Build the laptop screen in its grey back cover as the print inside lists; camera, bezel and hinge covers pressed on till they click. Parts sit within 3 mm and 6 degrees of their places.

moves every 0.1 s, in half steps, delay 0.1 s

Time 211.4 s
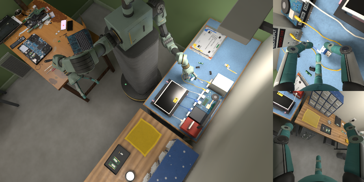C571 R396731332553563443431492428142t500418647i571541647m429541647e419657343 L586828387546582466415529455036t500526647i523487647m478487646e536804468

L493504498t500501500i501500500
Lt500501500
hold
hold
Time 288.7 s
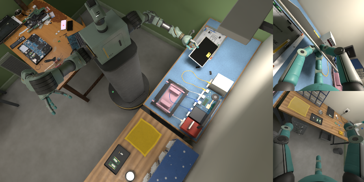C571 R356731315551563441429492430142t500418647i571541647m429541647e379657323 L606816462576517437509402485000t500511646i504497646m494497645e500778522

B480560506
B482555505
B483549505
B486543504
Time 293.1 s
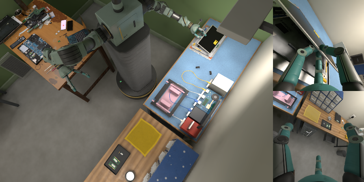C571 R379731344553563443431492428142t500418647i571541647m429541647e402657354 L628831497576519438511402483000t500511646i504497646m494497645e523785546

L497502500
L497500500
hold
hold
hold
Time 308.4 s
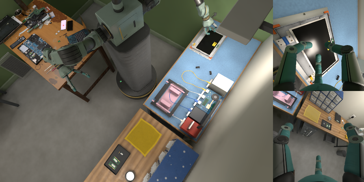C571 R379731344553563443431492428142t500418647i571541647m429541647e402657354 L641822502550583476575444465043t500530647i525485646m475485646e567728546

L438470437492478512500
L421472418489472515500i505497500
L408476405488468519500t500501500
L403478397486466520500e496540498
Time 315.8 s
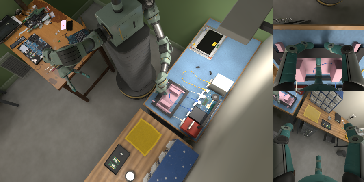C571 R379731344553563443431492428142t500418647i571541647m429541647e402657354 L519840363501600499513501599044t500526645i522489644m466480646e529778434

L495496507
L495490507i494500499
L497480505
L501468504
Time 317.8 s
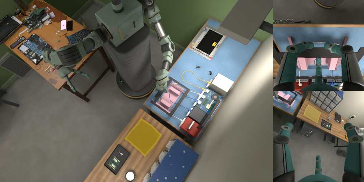C571 R379731344553563443431492428142t500418647i571541647m429541647e401657354 L518826364500600500513500599044t500526645i522490644m466480647e533775433

L501496504t500494498i493501498m515509496
L508488515m514510496
L518480529i493500498
L537474553
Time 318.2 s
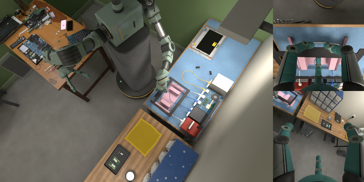C571 R379731344553563443431492428142t500418647i571541647m429541647e401657354 L519825364500600500513500599042t500525645i522491644m467480647e533775433

L554472575i494499498e560512559
L571474598m513510496e575512581
L581478612e584510597
L587482621t500496499i494498499e587504607
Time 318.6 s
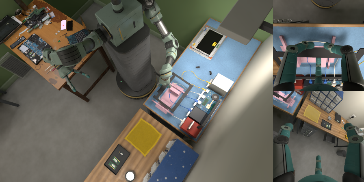C571 R379731344553563443431492428142t500418647i571541647m429541647e401657354 L528821377500600500513500599042t500525645i521491644m466481647e544777445

L588484625e586498614
L589488627e577496619
L589488627e569492623
L591490626e561490625
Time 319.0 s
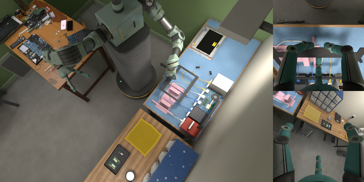C571 R379731344553563443431492428142t500418647i571541647m429541647e401657354 L540820393500600500513500599043t500526645i521490644m466481647e554777458

L589492627e552488628
L592492627i495497499m513508497e544486630
L592494627m512508497e534484631
L592496627t500496499e525482630
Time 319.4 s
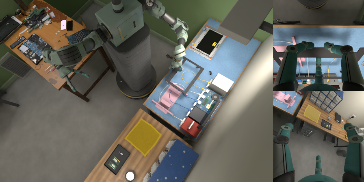C571 R379731344553563443431492428142t500418647i571541647m429541647e401657354 L553819412500600500513500599043t500525645i521490644m466481647e563775477

L589496627e518480629
L591498626t500497499e514476627
L591498626i497500499m513506497e508474624
L591500626500500497500i498500500m512506497e503470621
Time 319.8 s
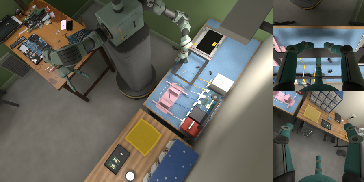C571 R379731344553563443431492428142t500418647i571541647m429541647e401657354 L568819433500600500513500599043t500525645i521489644m466481647e566772502

L591500626t500498499e496466616
L592500627m511508497e492462611
L591502626e490460603
L591504626t500497499i495498499m510508498e487460597
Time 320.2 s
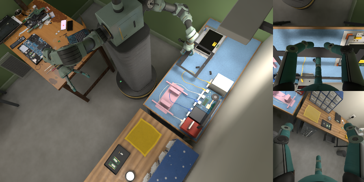C571 R379731344553563443431492428142t500418647i571541647m429541647e402657354 L582819451500600500513500599044t500526645i523490645m466480647e566766520

L591506626t500496499i494499498m511508497e487460587
L591506626e486460580
L591506626e485462570
L589508624i496498499e484466560
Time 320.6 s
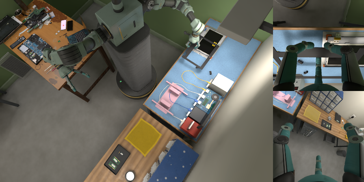C571 R379731344553563443431492428142t500418647i571541647m429541647e402657354 L594821467500600500513500599043t500526645i521490644m466481647e564762530

L588512625e486474547
L588516625
L585520622
L579524612
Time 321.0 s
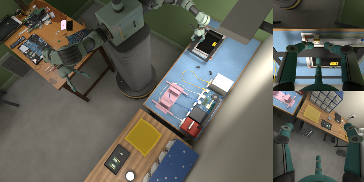C571 R379731344553563443431492428142t500418647i571541647m429541647e402657354 L607823486500600500513500599043t500526645i522490644m466481647e561757538

L569526599t500497499i496497499m510508497
L552530577
L538528557
L522524534i495499499m512508496
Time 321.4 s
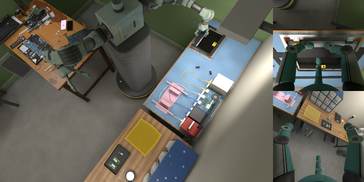C571 R379731344553563443431492428142t500418647i571541647m429541647e402657354 L618827500500600500513500599043t500526645i521489644m465481647e560756540

L512518519t500495498i495501499m515507496
Lm515508496
hold
Lm513509496
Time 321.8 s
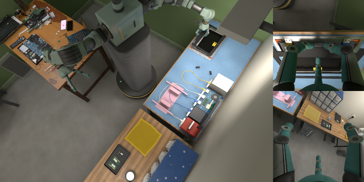C571 R379731344553563443431492428142t500418647i571541647m429541647e402657354 L620831504501600500513500599042t500525645i522490644m466480647e560758539

hold
hold
Lt500497499i495498499m512509497
hold
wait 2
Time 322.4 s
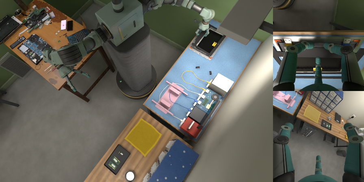C571 R379731344553563443431492428142t500418647i571541647m429541647e402657354 L620831504501600500513500599043t500525645i521490644m466480647e560759539

hold
L496496498
hold
hold
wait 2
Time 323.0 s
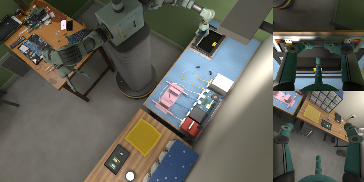C571 R379731344553563443431492428142t500418647i571541647m429541647e402657354 L620831503501600500513500599043t500525645i521490644m466481647e560759539

L499504499499500499500i495498499m512510496e495514494
L500510500
L501520499497498497500
L503524497497498497500i496500499m514507496
L502526496
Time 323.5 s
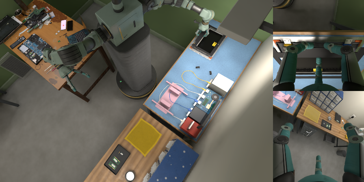C571 R379731344553563443431492428142t500418647i571541647m429541647e402657354 L620833503501600499513500599043t500526645i521490644m465482647e559760538

L502524496497500497500
L500518500
L499514501
L499508501
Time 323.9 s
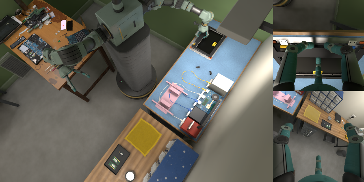C571 R379731344553563443431492428142t500418647i571541647m429541647e402657354 L621837502502600498513502599043t500525645i522490644m466480647e559763537

hold
Lt500496499i495499499m512509497
hold
hold
Lt500498499i497499499m506505498
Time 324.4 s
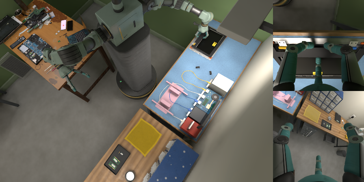C571 R379731344553563443431492428142t500418647i571541647m429541647e402657354 L621838503503600498513502599043t500526645i522490644m466481647e558764536

Lt500500499i501500500m501500500
L499498501t500502500i501499500m499499500
Lt500503500i503498500m498498500
Lt500504500i503498500m497498500
Lt500511501i510493501m493496500
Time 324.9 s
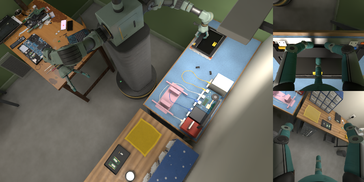C571 R379731344553563443431492428142t500418647i571541647m429541647e402657354 L621838503503600498513502599047t500528645i524490644m464479647e558764536

Lt500512501i511492502m492496500
Lt500510501i510492502m492496499
Lm494497499
Li503497501m500500499
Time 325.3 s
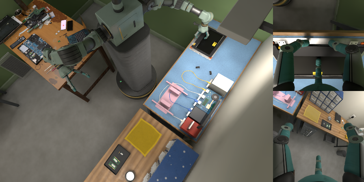C571 R379731344553563443431492428142t500418647i571541647m429541647e402657354 L621838503503600498513502599070t500540646i534482646m456475647e558764536

L497490500t500501500m504502500
L499476499m507504500
L505456493m507504501
L514436482
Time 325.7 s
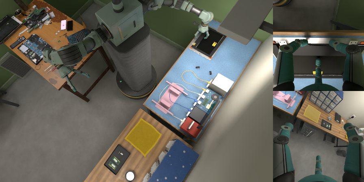C571 R379731344553563443431492428142t500418647i571541647m429541647e402657354 L621837502503600498513502599070t500542646i536480647m460477646e558764536

L531436462501500501500
L550448439503502503500i500499500
L561472427504502504500
L559492428
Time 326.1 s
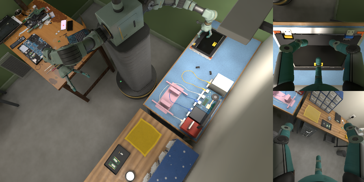C571 R379731344553563443431492428142t500418647i571541647m429541647e402657354 L626828497502600499513501599068t500542646i536479647m463479647e563760534

L547504442503502503500
L529506461
L515504478
hold
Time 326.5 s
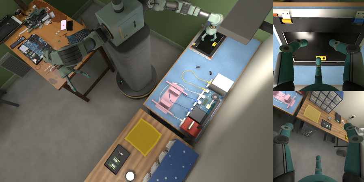C571 R380731344553563443431492428142t500418647i571541647m429541647e402657354 L633829488500600500514500599068t500542646i536479647m463479647e569762518

hold
hold
L499498499
hold
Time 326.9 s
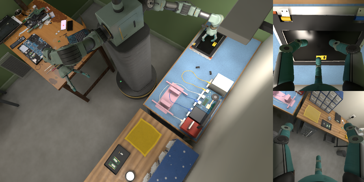C571 R379731344553563443431492428142t500418647i571541647m429541647e401657354 L634829488500600500514500599068t500542646i536479647m463479647e570762516

hold
Lt500504501i504498500m497498500
Lt500522502i519490501m482490501
Lt500546495i540477495m461477495
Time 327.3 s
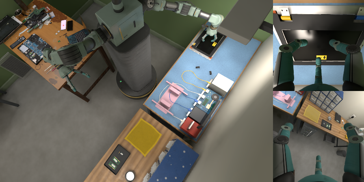C571 R379731344553563443431492428142t500418647i571541647m429541647e402657354 L634829487500600500514500599072t500544647i538478647m462478647e570762516

Lt500556484i550471485m450471485
Lt500544481i542475480m458475480
Lt500525484
hold
